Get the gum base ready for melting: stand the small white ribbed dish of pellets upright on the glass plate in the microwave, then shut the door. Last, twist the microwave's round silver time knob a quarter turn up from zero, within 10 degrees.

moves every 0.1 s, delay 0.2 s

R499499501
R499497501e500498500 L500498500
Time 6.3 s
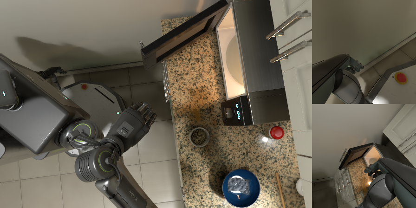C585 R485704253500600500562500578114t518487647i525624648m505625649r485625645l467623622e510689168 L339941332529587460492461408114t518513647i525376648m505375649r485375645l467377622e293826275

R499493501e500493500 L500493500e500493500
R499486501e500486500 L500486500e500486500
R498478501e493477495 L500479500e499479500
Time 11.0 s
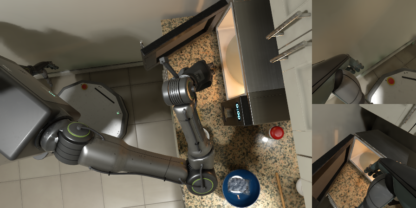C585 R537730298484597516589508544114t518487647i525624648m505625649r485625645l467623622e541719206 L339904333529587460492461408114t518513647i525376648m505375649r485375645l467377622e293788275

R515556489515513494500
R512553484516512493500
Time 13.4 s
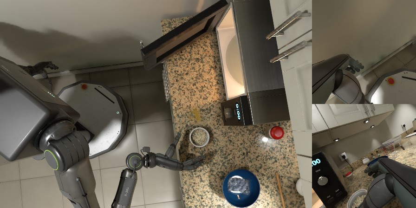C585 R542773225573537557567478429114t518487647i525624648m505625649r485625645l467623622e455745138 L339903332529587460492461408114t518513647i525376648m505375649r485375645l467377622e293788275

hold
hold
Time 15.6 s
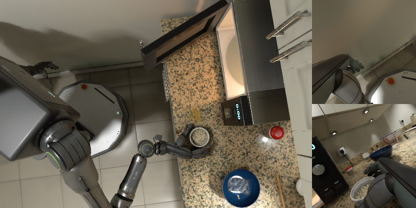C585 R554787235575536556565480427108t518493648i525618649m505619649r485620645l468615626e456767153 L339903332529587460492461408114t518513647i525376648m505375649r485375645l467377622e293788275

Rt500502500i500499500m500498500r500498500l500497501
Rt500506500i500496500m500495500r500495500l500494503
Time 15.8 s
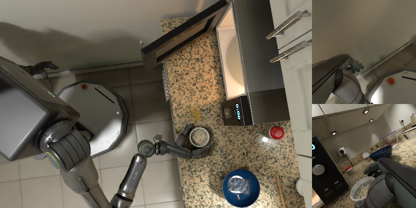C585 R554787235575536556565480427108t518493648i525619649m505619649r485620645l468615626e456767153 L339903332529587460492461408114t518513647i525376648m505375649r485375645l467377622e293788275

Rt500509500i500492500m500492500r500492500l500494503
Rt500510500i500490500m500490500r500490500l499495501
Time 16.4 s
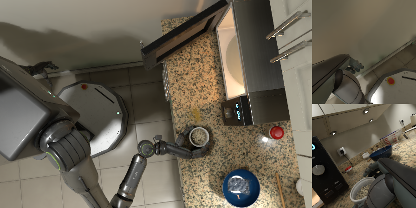C585 R554787235575536556565480427084t518505648i525606650m505608649r485606645l468601631e456767153 L339903332529587460492461408114t518513647i525376648m505375649r485375645l467377622e293788275

Rt500504500i500501500m500497500
Rt500512500i500496500m500494500
Rt501520500i500492500m500493500r500497500
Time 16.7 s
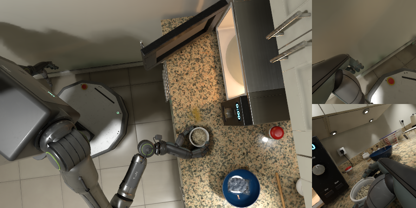C585 R554787235575536556565480427083t518506648i525602650m505610649r485603645l468600632e456767153 L339903332529587460492461408114t518513647i525376648m505375649r485375645l467377622e293788275

Rt501521499
R499498501t501521498i500492499m500490499l499503498
R499490502t500520498i500494499m500487499l499500498
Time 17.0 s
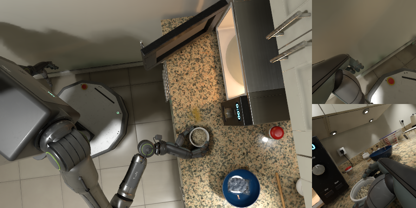C585 R554787235575536556565480427078t518509648i525599650m505609649r485603645l468600632e456767153 L339903332529587460492461408114t518513647i525376648m505375649r485375645l467377622e293788275

R500481505t499516498i500497499m501488499
R502478521500499500500t498511499i500502500m501489499r501498500
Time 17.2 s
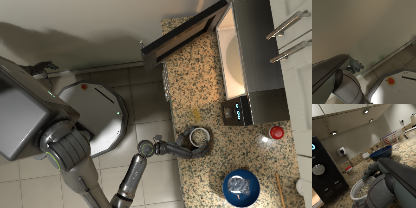C585 R554787235575536556565480427074t519511648i525594649m504611649r485604645l468600632e456767153 L339903332529587460492461408114t518513647i525376648m505375649r485375645l467377622e293788275

R504481538t498508500i500505501m501491500
R506486554500498500500t498506500i500506501r501499500
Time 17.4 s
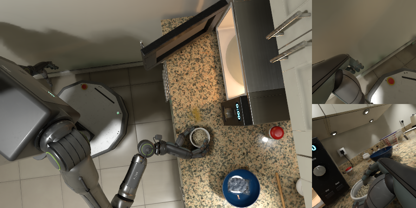C585 R554785236575536556565480426072t519511648i525591649m504611649r485605645l467599631e458765152 L339903332529587460492461408114t518513647i525376648m505375649r485375645l467377622e293788275

R507489561t499505500i500505500m501492500
R507491563500497500500t500507500i500502500m501492500r500497500
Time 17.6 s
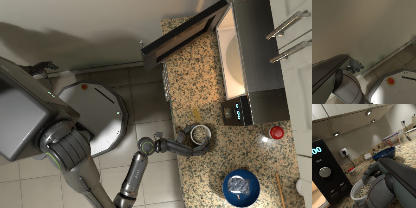C585 R555782241574537556565480427074t518510648i525593649m504610649r485605645l467600630e461768155 L339903332529587460492461408114t518513647i525376648m505375649r485375645l467377622e293788275

R508492563t501512500i500498500m501491500
R508491563500497499500t501518499i500495500m501490499r500497500
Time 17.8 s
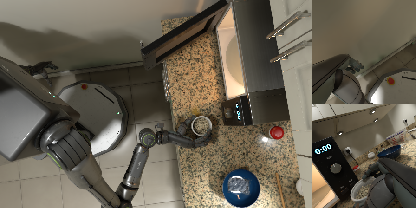C585 R556780251574537557566480428077t517508648i525597649m504609649r485605645l467600630e463777165 L339903332529587460492461408114t518513647i525376648m505375649r485375645l467377622e293788275

R509491563t501520499i500495500r500497500
R511490562500497500500t501519499
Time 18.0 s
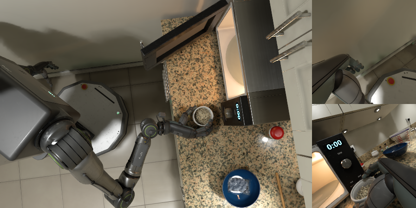C585 R558779262573537558567480428077t517508648i525597649m504609649r485604645l467600630e464785177 L339903332529587460492461408114t518513647i525376648m505375649r485375645l467377622e293788275

R513490561t501515499m501490499
R517489558500497500500t500511500i500502500m501491500r501498500
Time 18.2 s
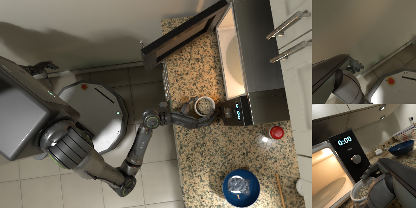C585 R560777273572536559568479429074t517509648i525593649m504609649r485604645l467600630e466792190 L339903332529587460492461408114t518513647i525376648m505375649r485375645l467377622e293788275

R519489554500497500500t500509500i500504500
R520490544500497500500t499507500i500504500m501492500r500499500
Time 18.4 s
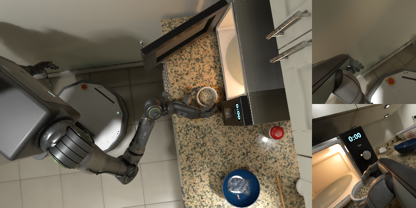C585 R563776283572537559569480430074t518510648i525592649m504610649r485604645l467600630e468796202 L339903332529587460492461408114t518513647i525376648m505375649r485375645l467377622e293788275

R517492532i500503500r500498500
R511495517t500512500i500499500m500491500r500497500
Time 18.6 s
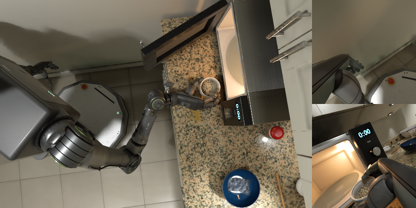C585 R566774293571537561570479431075t518509648i525594649m505609649r485604645l467600630e472798212 L339904332529587460492461408114t518513647i525376648m505375649r485375645l467377622e293788275

Rt501517499i500497500m500490499
Rt501519499i500495500r500497500
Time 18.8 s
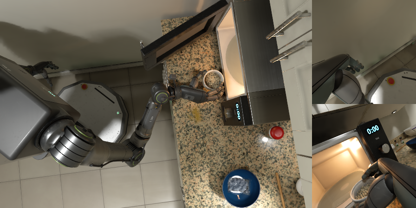C585 R570773300570537562571480432077t517508648i525596649m505609650r485604645l467600630e476798219 L339904333529587460492461408114t518513647i525376648m505375649r485375645l467377622e293788275

Rm501490499
Rt500516499i500499499m501490499
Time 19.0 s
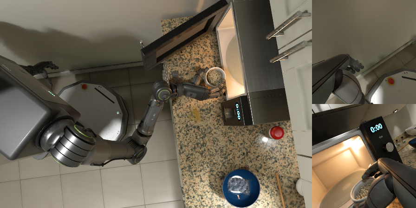C585 R572773302570537562571480432076t517509648i525595649m504609650r485604645l467600630e478797220 L339904333529587460492461408114t518513647i525376648m505375649r485375645l467377622e293788275

Rt500512500i500502500m501491500r501498500
Rt500509500i500504500r501499500
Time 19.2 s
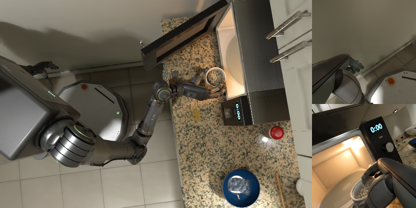C585 R571773302570537562571480432073t518510648i525591649m504610649r485604645l467600630e478797220 L339904332529587460492461408114t518513647i525376648m505375649r485375645l467377622e293788275

Rt500508500i500504501m501492500r501497500
R498498498i500502500m501491499
Rt500513500i500499500r500497500
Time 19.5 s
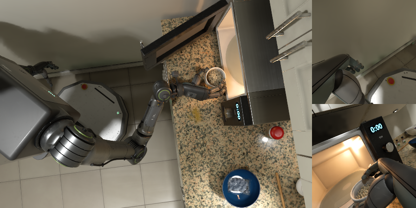C585 R571773302570537562571480432075t518509648i525594649m504609650r485604645l467600630e478797220 L339904332529587460492461408114t518513647i525376648m505375649r485375645l467377622e293788275

Rt500517499i500497499m501490499
Rt501519499i500496500r500497500
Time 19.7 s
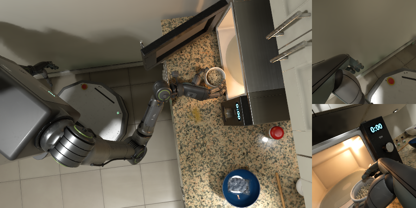C585 R571773302570537562571480432076t517508648i525596650m504609650r485604645l467600630e478797220 L339904332529587460492461408114t518513647i525376648m505375649r485375645l467377622e293788275

Rt501518499i500498500
Rt500516499
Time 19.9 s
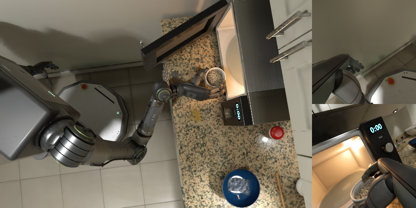C585 R571773302570537562571480432075t517509648i525594649m504609649r485604645l467600630e478797220 L339904333529587460492461408114t518513647i525376648m505375649r485375645l467377622e293788275

R503498503500499499500t500512499i500502500m501491499
R509496509500498499500t499510500i500503500m501492500
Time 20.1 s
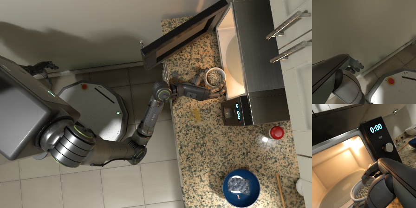C585 R571773302570537562571480432074t518509648i525592649m504609649r485604645l467600630e478797220 L339904333529587460492461408114t518513647i525376648m505375649r485375645l467377622e293788275

R521495517500497499500t499509500i500504500r500498500
R533494524501496500500t499509500
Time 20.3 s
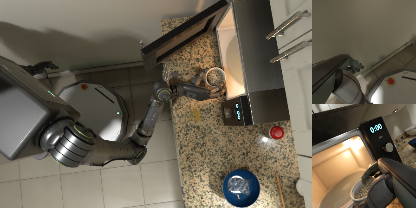C585 R572773302569537562571480433074t518509648i525592649m504609649r485604645l467600630e478797220 L339904333529587460492461408114t518513647i525376648m505375649r485375645l467377622e293788275

R544494527500496500500t500511500i500501500
R551495527500495500500t501517499i500497500m501491499r500497500
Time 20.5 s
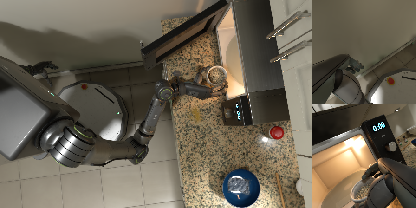C585 R574772304569536563572479434076t517508648i525595649m504609649r485604645l467600630e481796221 L339904332529587460492461408114t518513647i525376648m505375649r485375645l467377622e293788275

R555495525500495500500t501519499i500496500m501490499
R557496523500495500500i500496500
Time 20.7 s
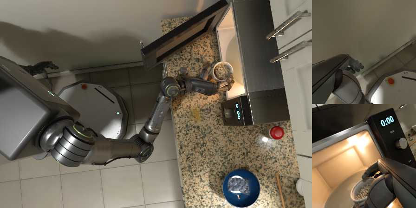C585 R582772309567536565574480436077t517508648i525596649m505609649r485604645l467600630e488793224 L339904333529587460492461408114t518513647i525376648m505375649r485375645l467377622e293788275

R557496522500495500500t501516499i500499500m501490499
R557497521500495500500t501513499i500501500m501491499
